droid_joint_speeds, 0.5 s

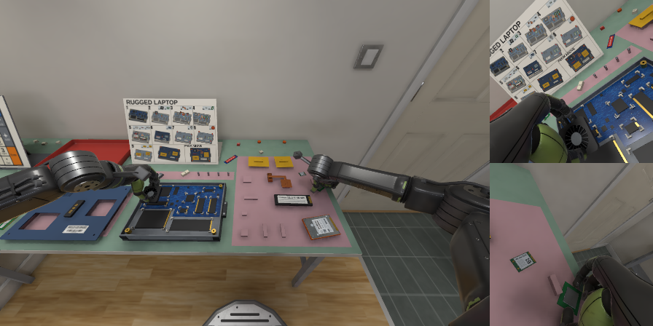R joints 76 46 -95 91 -137 85 -73, 550 -315 776, 0 -1 -100, 59 -81 1, 19, tips 17 23 106, 17 70 107, 6 44 66, -10 40 59, -21 40 53. L joints 81 79 -81 129 59 -68 55, 430 302 905, 0 0 -100, -100 0 0, 40, tips 17 -21 125, 23 -75 125, 6 -76 125, -10 -43 56, -22 -42 51. Torso joints 347. Base. Head 0 42. Camera 105 1 1322, 74 0 -67, 0 -100 0

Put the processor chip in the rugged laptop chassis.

[0.04, 0.03, 0.02, 0.04, 0.03, 0.03, -0.02, 0.96, 0.000, 0.000, 0.000, 0.000, 0.000, 0.000, 0.000, 0.002, -0.001, 0.000, 0.003, -0.002, 0.000, 0.002, 0.001, 0.00, 0.00, 0.00, 0.00, 0.00, 0.00, 0.00, 0.74, 0.000, 0.000, 0.000, 0.000, 0.000, 0.000, 0.000, 0.000, 0.000, 0.000, 0.000, 0.000, 0.000, 0.000, 0.000, 0.000, 0.000, 0.000, 0.000, 0.00, 0.00]
